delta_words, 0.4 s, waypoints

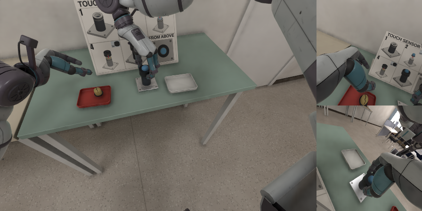R -49 361 464, 0 100 1, 70 1 -71, 48, tips 21 21 153, 30 89 155, 6 89 154. L -288 319 427, 53 64 56, 71 2 -70, 33, tips 21 -21 153, 22 -95 155, 8 -55 92. Base. Camera 441, 0 79 61, 100 0 0

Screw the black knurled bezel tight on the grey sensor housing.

R left 1 near 2 cw 45 close 17t502520497i499489498m500494499 L right 0 close 1t500500500i500500500m500500500 B500500500
